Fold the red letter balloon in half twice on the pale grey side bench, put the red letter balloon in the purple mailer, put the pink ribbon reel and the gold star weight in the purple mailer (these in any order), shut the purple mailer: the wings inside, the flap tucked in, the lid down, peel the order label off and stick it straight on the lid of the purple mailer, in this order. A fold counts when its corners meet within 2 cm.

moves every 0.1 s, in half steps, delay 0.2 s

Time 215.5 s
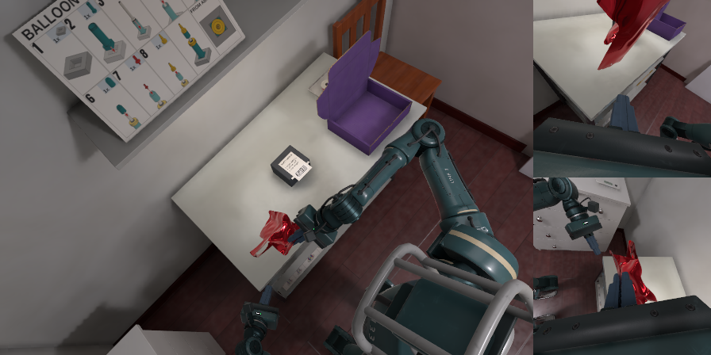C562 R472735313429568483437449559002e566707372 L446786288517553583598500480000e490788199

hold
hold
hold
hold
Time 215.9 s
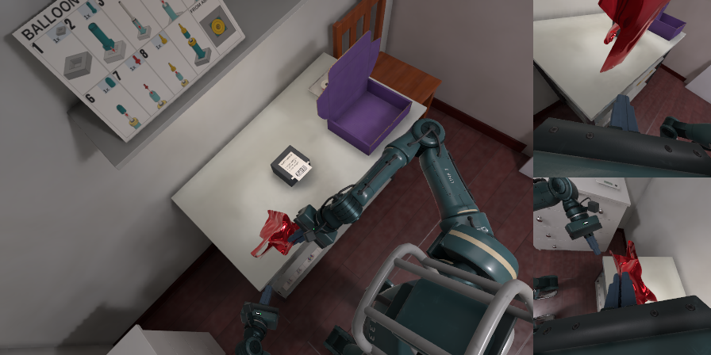C562 R472735313429568483437449559002e566707372 L446786288517553583598500480000e490788199

hold
hold
R500500500497500499500
hold
R500500500500500500500
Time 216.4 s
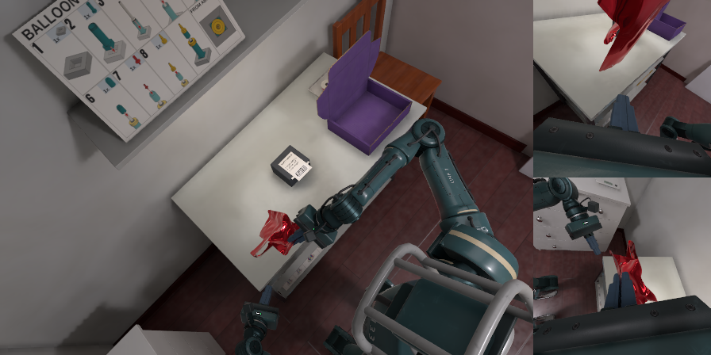C562 R472735313429568483437449559002e566707372 L446786288517553583598500480000e490788199

hold
R500500500
hold
hold
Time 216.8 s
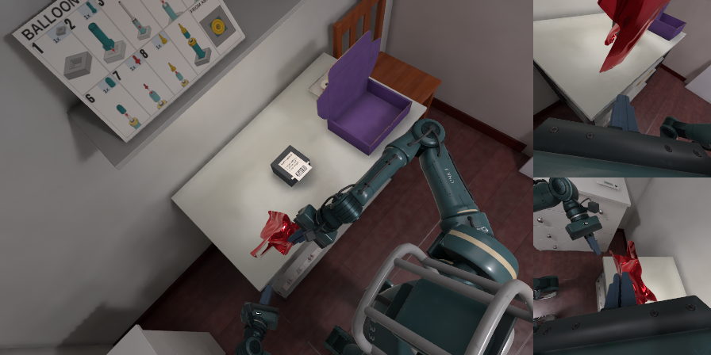C562 R472735313429568483437450559002e566707372 L446786288517553583598500480000e490788199

hold
R506500494493502490500
R511502488489502481500
R514502485489502476500
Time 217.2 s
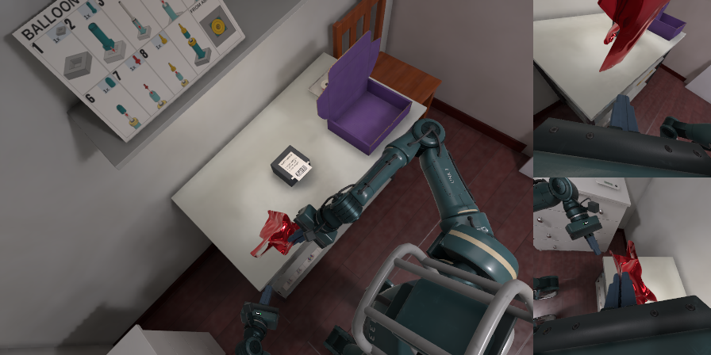C562 R472735312431570482436452560002e566706372 L446786288517554583598500480000e490788199

R514502485487502477500
R514500485486502476500
R514502485486502476500
R514502485486502476500
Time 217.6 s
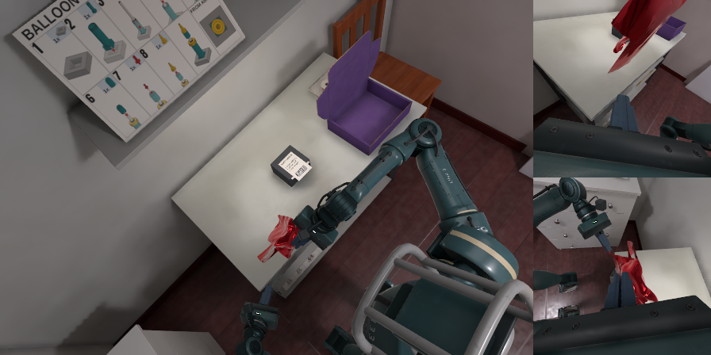C562 R475735309443579476430470565002e563704371 L446786288517554583598500480000e490788199

R514500485487502477500
R513500487489502481500
R510500490492502484500e489490495
R507500493494500487500
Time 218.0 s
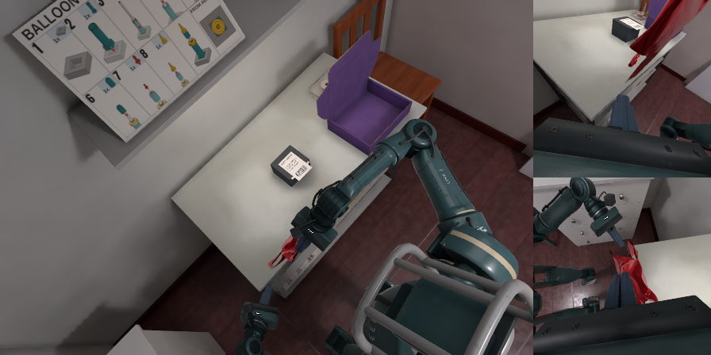C562 R478735306456585469428487568002e559703370 L446786288517553583598500480000e490788199

R504500495494500492500
R502502499498500497500
R500500500
R500500500
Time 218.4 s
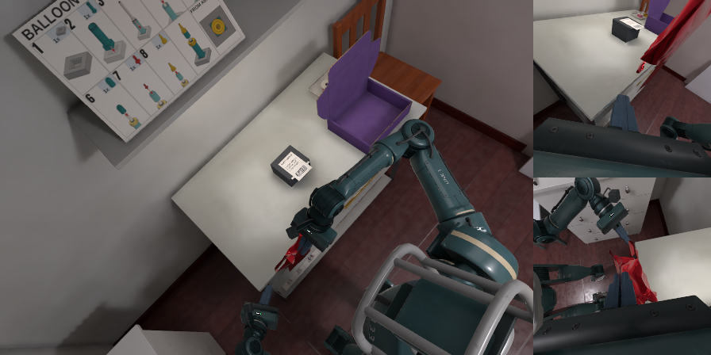C562 R479736305462586466427495569002e558703369 L446786288517553583598500480000e490788199

hold
hold
hold
hold
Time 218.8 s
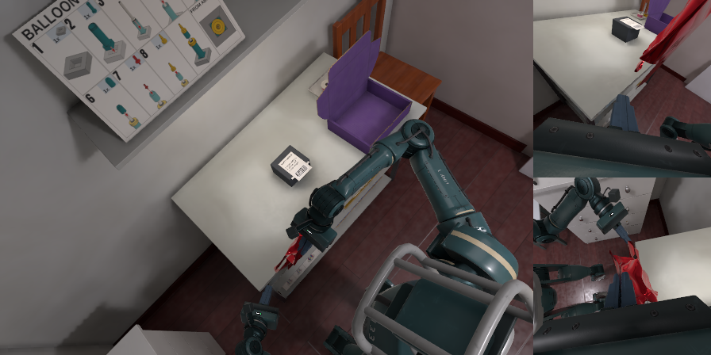C562 R479736305462586467427494568002e558702369 L446786288517553583598500480000e490788199

hold
hold
hold
hold
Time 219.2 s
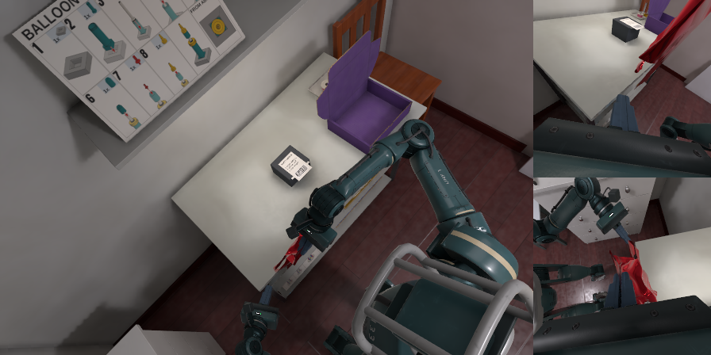C562 R479736305462586467427494569002e558703369 L446786288517553583598500480000e490788199

hold
hold
hold
hold
hold
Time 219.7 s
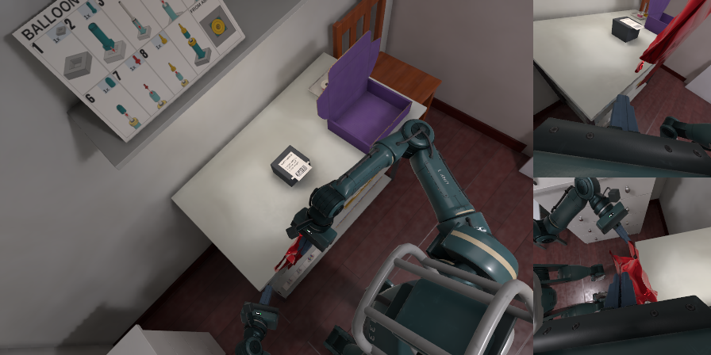C562 R479736305462586467427494569002e558703369 L446786288517554583598500480000e490788199

R509500492492500491500
R519500482484500484500
R521502478482500481500
R521508481483500482500
R511524488
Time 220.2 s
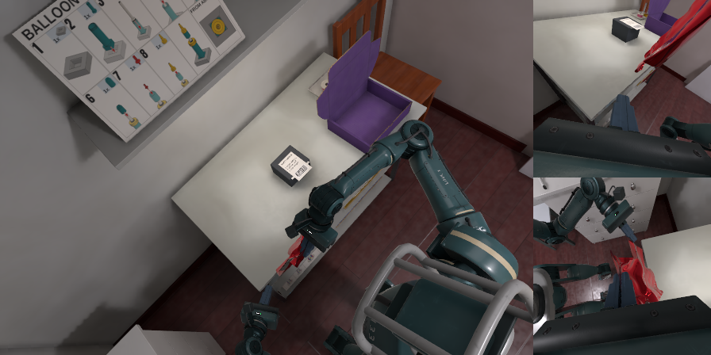C562 R482736303470586459428507569002e558704369 L446786288517554583598500480000e490788199

R503540498495500496500
R500550500
R499552503
R498550504e503518501
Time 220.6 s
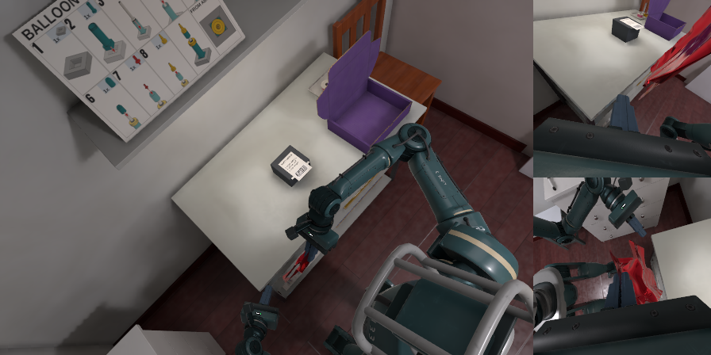C562 R484743301474585455428514568002e558709370 L446786288517554583598500480000e490788199

R498548504
R498532501
hold
hold
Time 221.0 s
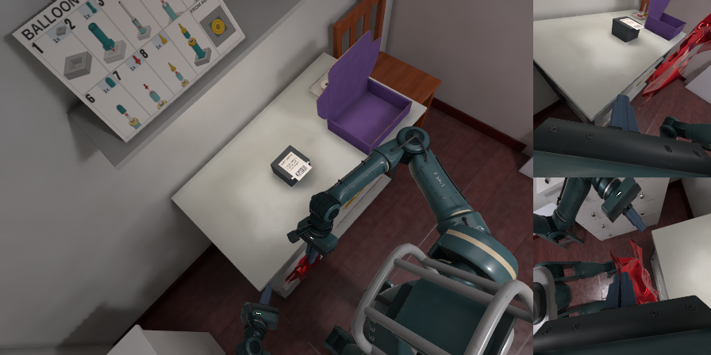C562 R484752302474585455428514568002e558713370 L446786288517554583598500480000e489788199

hold
hold
hold
R482504517
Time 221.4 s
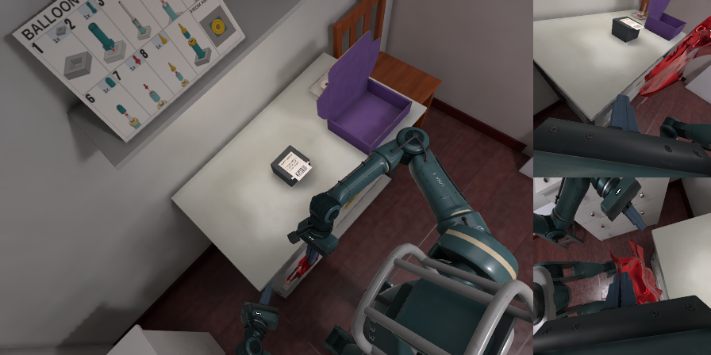C562 R484752302474585455428514568002e558713370 L446786288517553583598500480000e489788199

R465508534501500502500
R458510541
R457510544504500502500
R457506544505502504500
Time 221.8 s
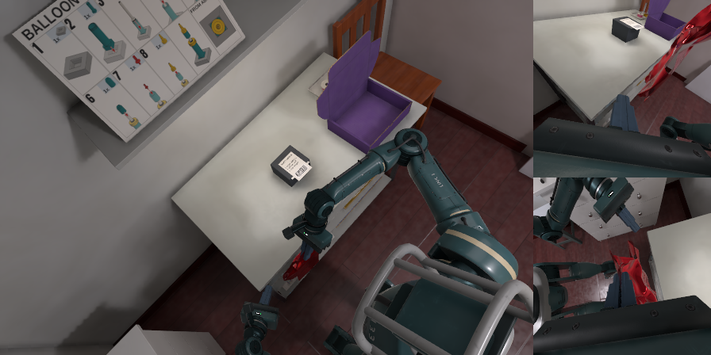C562 R478754307473585455428513568002e557714370 L446786288517554583598500480000e489788199

R454502543505502504500
R454500546506500506500e481492493
R453500544506500506500
R454500546504500507500
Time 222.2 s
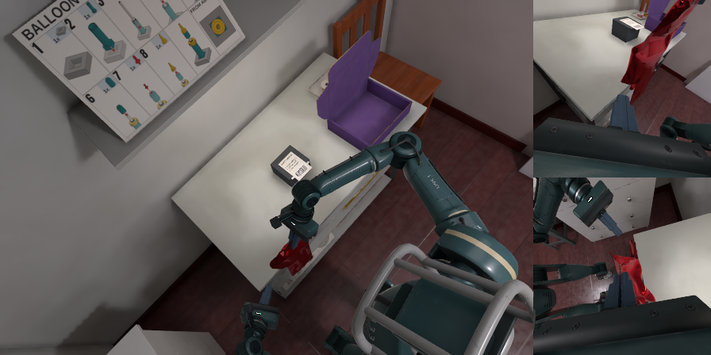C562 R468755316471586458428509568002e553715368 L446786288517554583598500480000e489788199

R454502546504500507500
R454506546507500507500
R454508543508500509500
R454514543507502507500
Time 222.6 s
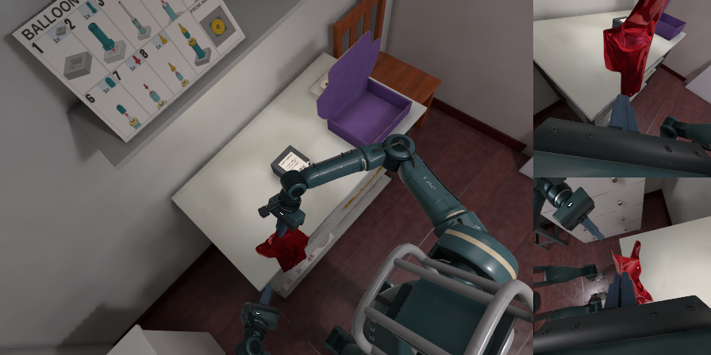C562 R458755326467586462427503568002e548715366 L446786288517554583598500480000e490788199

R456520542507502507500
R459526540507500507500e478506489
R463528537506500506500e479508487
R466534535504500507500e481510489
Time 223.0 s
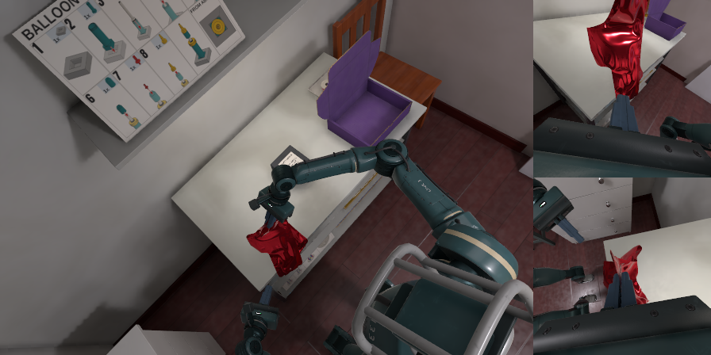C562 R449760334463586466427496569002e544717364 L446786288517554583598500480000e490788199

R470538530504500507500e481518489
R472540526505500504500
R476538521504500502500
R486526515
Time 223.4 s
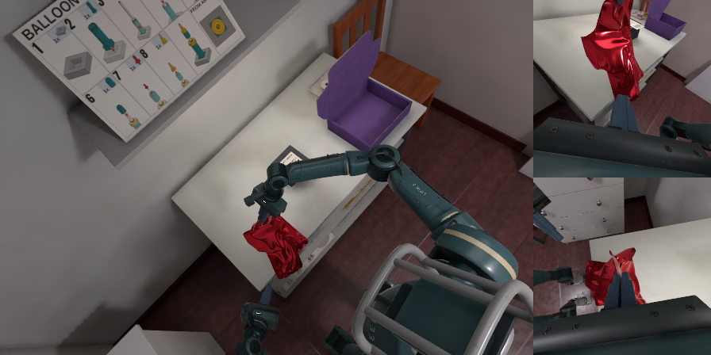C562 R442767341460586469427491568002e539720361 L446786288517554583598500480000e490788199

R496508505501502502500
hold
hold
hold
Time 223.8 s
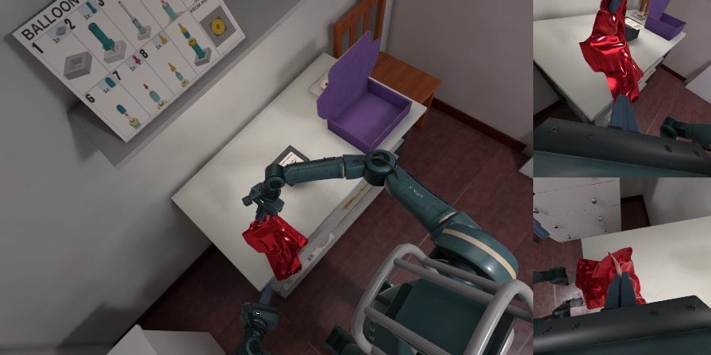C562 R440770343459586470428489568002e538722360 L446786288517553583598500480000e489788199

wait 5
R491508508502500503500
R482518517504500507500
R475528524507500507500
R470534530511500509500
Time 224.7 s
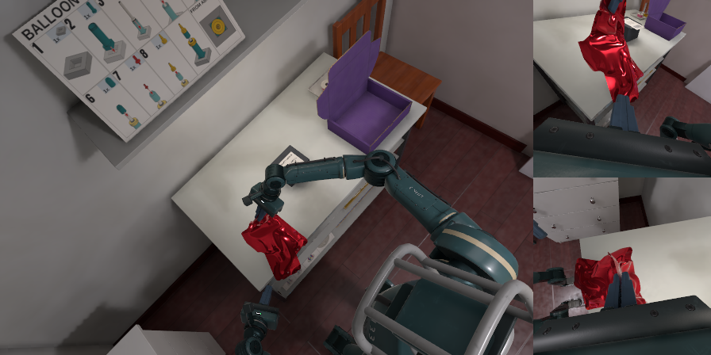C562 R439772344457586471428487568002e537723359 L446786288517554583598500480000e490788199

R468538531512500511500
R469540529512500514500
R472540526513500515500
R477542523515500514500
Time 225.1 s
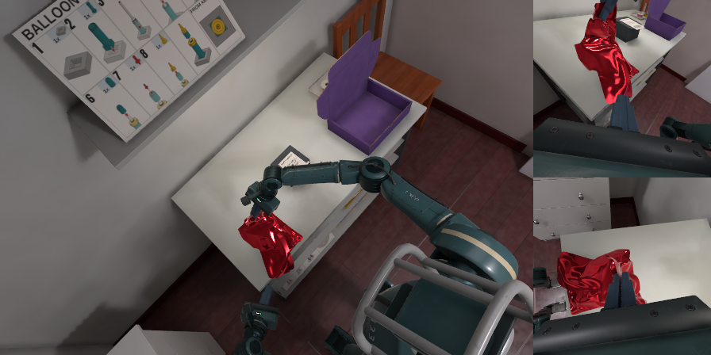C562 R432780350451584477429476567002e534727356 L446786288517554583598500480000e490788199

R478542525515500514500
R479538522515500514513
R486524512
R495508503
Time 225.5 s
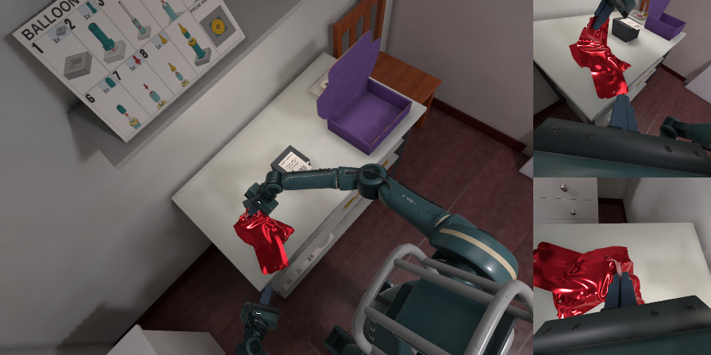C562 R427789355442580485432463564007e533733353 L446786288517554583598500480000e490788199

hold
R501498502500502500515
hold
R500498500
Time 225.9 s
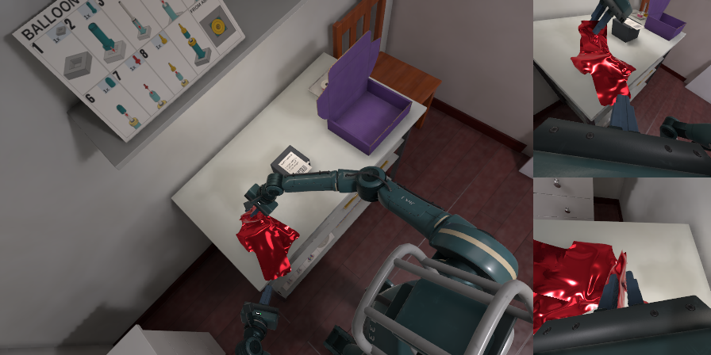C562 R427790356441580487433461563023e533733353 L446786288517553583598500480000e490788199

hold
R500500500500498500515
R500500500
R499500498500500500500e498492501
